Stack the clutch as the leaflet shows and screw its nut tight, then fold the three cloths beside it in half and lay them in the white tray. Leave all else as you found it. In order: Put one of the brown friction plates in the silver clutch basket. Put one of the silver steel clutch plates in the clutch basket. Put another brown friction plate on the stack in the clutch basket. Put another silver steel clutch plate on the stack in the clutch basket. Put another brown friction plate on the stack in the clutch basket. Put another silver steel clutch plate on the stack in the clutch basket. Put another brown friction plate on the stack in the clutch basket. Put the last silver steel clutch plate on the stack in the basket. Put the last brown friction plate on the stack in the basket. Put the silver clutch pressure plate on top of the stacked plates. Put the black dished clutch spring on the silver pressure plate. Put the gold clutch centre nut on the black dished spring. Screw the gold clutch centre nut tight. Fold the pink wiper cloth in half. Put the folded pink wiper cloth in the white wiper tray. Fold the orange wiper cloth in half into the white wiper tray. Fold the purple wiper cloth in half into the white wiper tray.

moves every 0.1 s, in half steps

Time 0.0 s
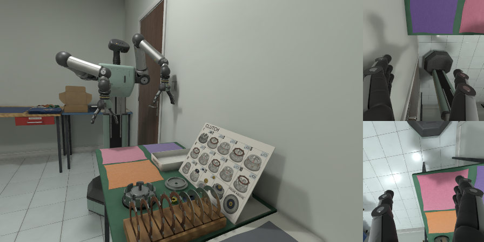C511 R372570549499600500592501539126t500425645i523574647m500574647r477574647e304474561 L463538611499600500408499462126t500576645i523426647m500426647r477426647e404421641

R498498502 L498498502
R500494502 L498494502
R500484502e504488500 L500484502e504488496
R500470502e504474500 L500472502e506474496
R498460502e502462500 L498460502e504464498
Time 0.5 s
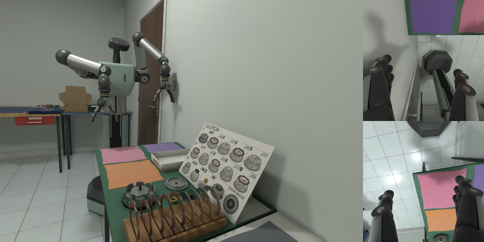C511 R372566548499600500592501539126t500425645i523574647m500574647r477574647e304471561 L463534611499600500408499462126t500576645i523426647m500426647r477426647e404418641

R498450502e502458500 L498450504e500460502
R498450502e502458500 L498450504e502460500
R498456504e504462500 L498458502e504462496
R498460502e504462500 L500460502e506464496
R500460502e504462500 L500460502e504464496
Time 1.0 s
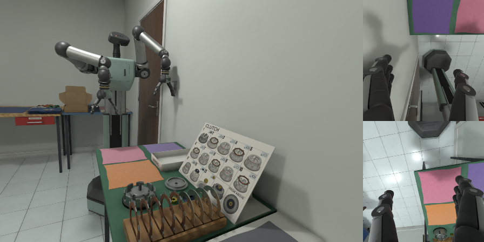C511 R372553548499600500592501539126t500425645i523574647m500574647r477574647e304459561 L463521611499600500408499462126t500576645i523426647m500426647r477426647e403406642

R500460502e504462500 L500460502e504462496
R498460504e504462500 L498460502e506462496
R498458504e504462500 L498458504e504462498
R498460502e504464500 L498460504e504464496
R498462502e504464500 L498462502e506464494
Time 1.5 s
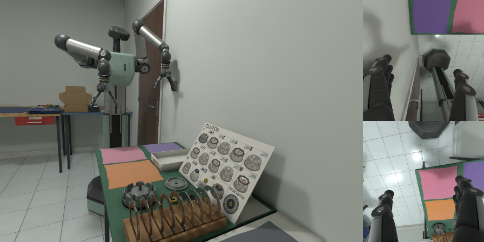C511 R372542549499600500592501539126t500425645i523574647m500574647r477574647e304448561 L463510611499600500408499462126t500576645i523426647m500426647r477426647e403395642

R498458502e504462500 L500458502e506462496
R500462502e504464500 L500462502e506464496
R500470502e506468500 L498470502e508468492
R498484502e506482500 L498484502e508480490
hold
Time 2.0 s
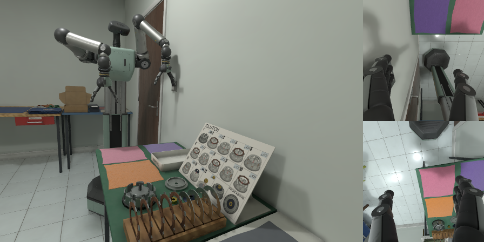C511 R371535549499600500592501539126t500425645i523574647m500574647r477574647e304439561 L463503611499600500408499462126t500576645i523426647m500426647r477426647e404386641

hold
hold
hold
hold
B501498500
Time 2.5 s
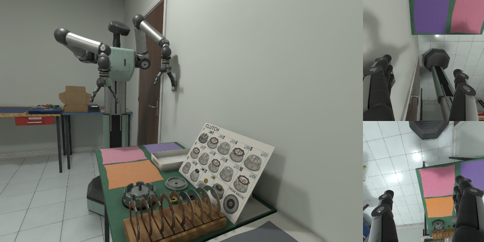C511 R371535548499600500592501539126t500425645i523574647m500574647r477574647e304439561 L463503611499600500408499462126t500576645i523426647m500426647r477426647e404386641

B503494500
B506488500
B508482500
B511477500
B514471500
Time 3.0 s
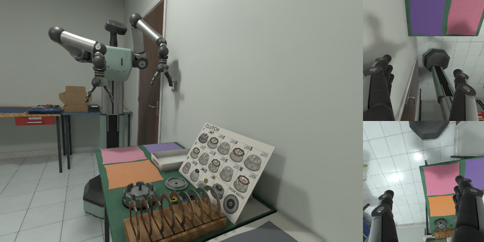C511 R365535541499600500592501539126t500425645i523574647m500574647r477574647e298439555 L456503604499600500408499462126t500576645i523426647m500426647r477426647e399386634

B517466500
B519461500
R498498502 B520456500
B522452500
B525449500
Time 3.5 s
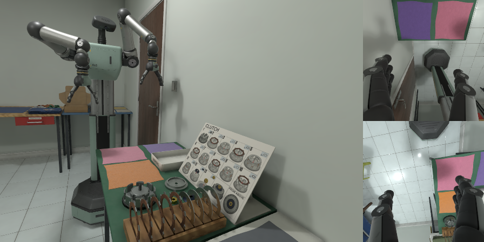C511 R348535522499600500592501539126t500425645i523574647m500574647r477574647e282439536 L439503584499600500408499462126t500576645i523426647m500426647r477426647e382386616

B526446499
B527443499
B529440500
L496498502 B530438500
B530436500
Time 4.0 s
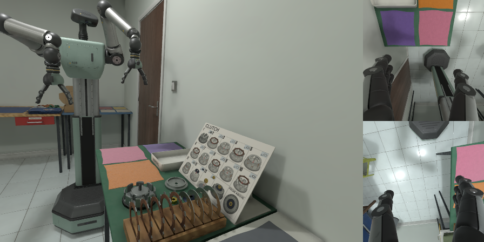C511 R323535494499600500592501539126t500425645i523574647m500574647r477574647e258439510 L414503557499600500408499462126t500576645i523426647m500426647r477426647e358386589

B531435500
B531435500
B530436499
B530436500
B530438500
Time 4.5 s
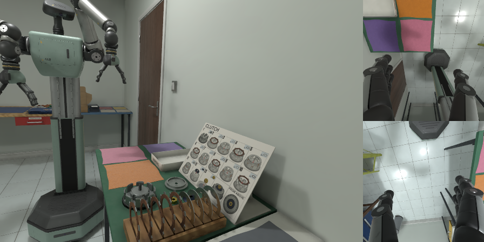C511 R296535464499600500592501539126t500425645i523574647m500574647r477574647e232439480 L388503527499600500408499462126t500576645i523426647m500426647r477426647e332386560

B530439500
B528441500
B526445500
B525449499
B523451499
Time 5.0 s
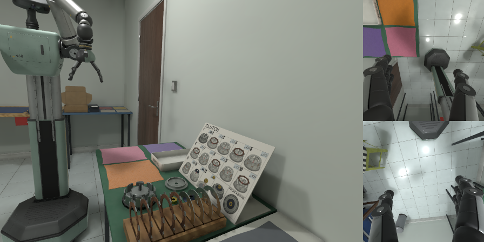C511 R273535438499600500592501538126t500425645i523574647m500574647r477574647e208439454 L364503501499600500408499462126t500576645i523426647m500426647r477426647e308386533

B521455500
B519460500
B517465500
B514470500
B512476500
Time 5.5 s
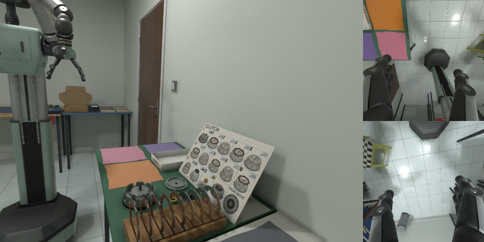C511 R258535422499600500592500538126t500425645i523574647m500574647r477574647e192439436 L350503484499600500408500462126t500576645i523426647m500426647r477426647e293386516

B509481500
B506487500
B504492500
hold
B503500500
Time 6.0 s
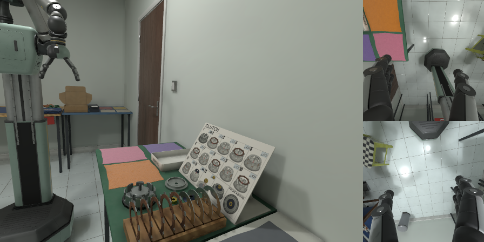C511 R255535418499600500592501538126t500425645i523574647m500574647r477574647e187439431 L346503480499600500408499462126t500576645i523426647m500426647r477426647e288386510

B506501500
B510500500
B514500500
B518500500
B521500500
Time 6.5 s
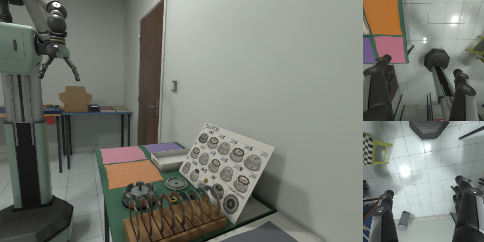C511 R258535411499600500592501538126t500425645i523574647m500574647r477574647e190439425 L349503474499600500408499462126t500576645i523426647m500426647r477426647e291386504

B524500500
B528500500
B531500500
B534500500
B536500500
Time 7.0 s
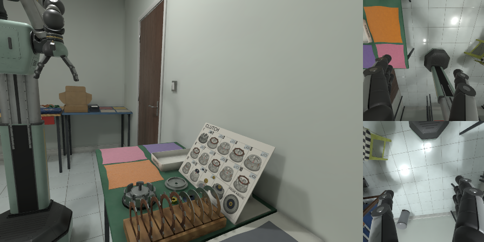C511 R265535396499600500592501538126t500425645i523574647m500574647r477574647e196439411 L356503458499600500408499462126t500576645i523426647m500426647r477426647e297386490

B539500500
B541500500
B544500500
B546500500
B548500500
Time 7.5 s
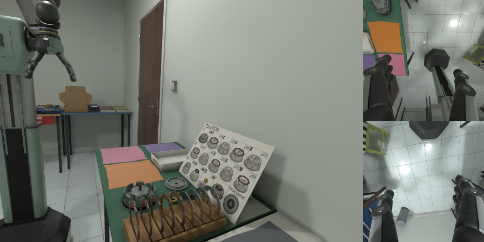C511 R274535374499600500592501538126t500425645i523574647m500574647r477574647e205439389 L365503436499600500408499462126t500576645i523426647m500426647r477426647e306386468

B549500500
B552500500
B553500500
B553500500
B554500500
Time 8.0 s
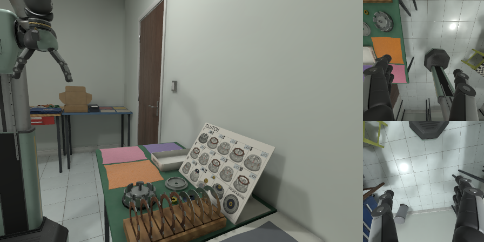C511 R285535347499600500592501538126t500425645i523574647m500574647r477574647e216439363 L376503409499600500408499462126t500576645i523426647m500426647r477426647e317386442

B555500500
B555500500
B556500500
B555500500
B554500499
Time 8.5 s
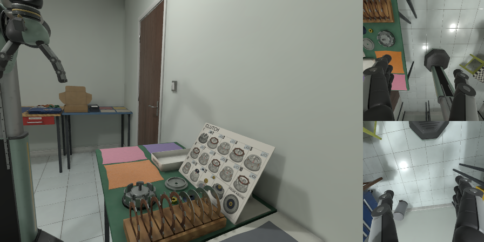C511 R297535319499600500592501538126t500425645i523574647m500574647r477574647e228439335 L388503381499600500408499462126t500576645i523426647m500426647r477426647e328386414

B553500499
B552500500
B550500500
B549500500
B548500500
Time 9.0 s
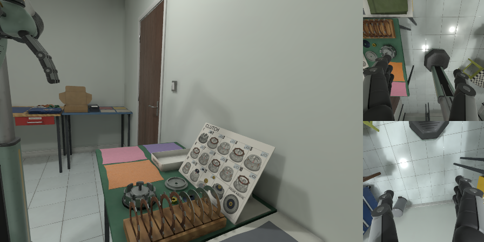C511 R307535293499600500592501538126t500425645i523574647m500574647r477574647e239439308 L399503355499600500407499462126t500576645i523426647m500426647r477426647e339386387

B546500500
B544500500
B541500500
B538500500
B536500500
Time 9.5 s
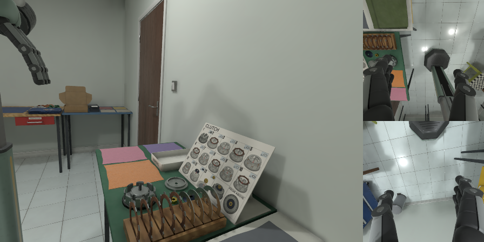C511 R316535271499600500592501538126t500425645i523574647m500574647r477574647e248439286 L408503334499600500407499462126t500576645i523426647m500426647r477426647e348386365

B533500500
B530500500
B526500500
B523500500
B520500500
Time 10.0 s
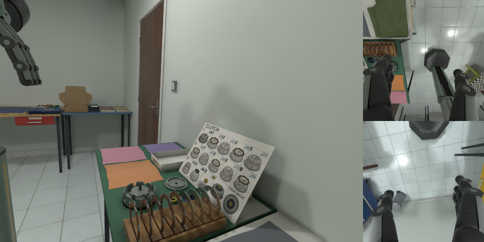C511 R322535257499600500592501538126t500425645i523574647m500574647r477574647e254439272 L413503320499600500407499462126t500576645i523426647m500426647r477426647e354386351

B517500500
B513500500
B509500500
B505500500
hold
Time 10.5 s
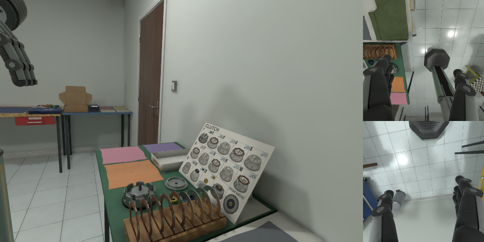C511 R324535252499600500592501538126t500425645i523574647m500574647r477574647e256439266 L415503315499600500407499462126t500576645i523426647m500426647r477426647e357386345

B501500504
B503500510
B505499516
B507499523
B509499529
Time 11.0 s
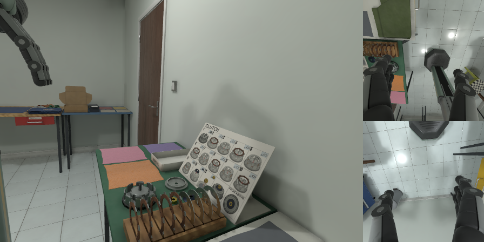C511 R333535252499600500590501544126t500425645i523574647m500574647r477574647e263439262 L420503320499600500410499457126t500576645i523426647m500426647r477426647e360386345

B511499535
B512499541
B513499547
B515498552
B516498556
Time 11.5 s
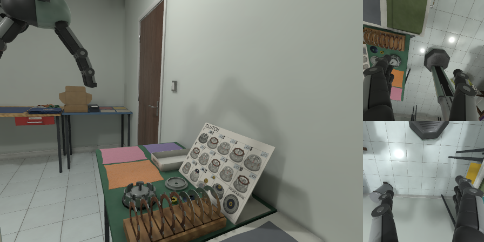C511 R359535253499600500581501559126t500425645i523574647m500574647r477574647e287439251 L433503335499600500419499441126t500576645i523426647m500426647r477426647e368386350

B518499560
B519499565
B520498569
B522498573
B523499576
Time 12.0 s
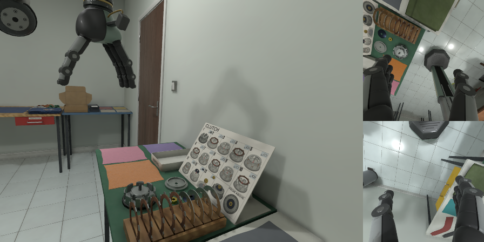C511 R396535263499600500563501578126t500425645i523574647m500574647r477574647e326439243 L447503362499600500437499422126t500576645i523426647m500426647r477426647e380386359

B523499579
B523499580
B524499581
B525499583
B524498583
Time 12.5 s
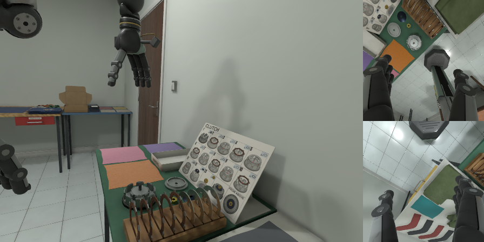C511 R436535288499600499536501593126t500425645i523574647m500574647r477574647e376439247 L454503398499600499464499407126t500576645i523426647m500426647r477426647e391386374

B524498583
B525499584
B525499583
B523499580
B523498579
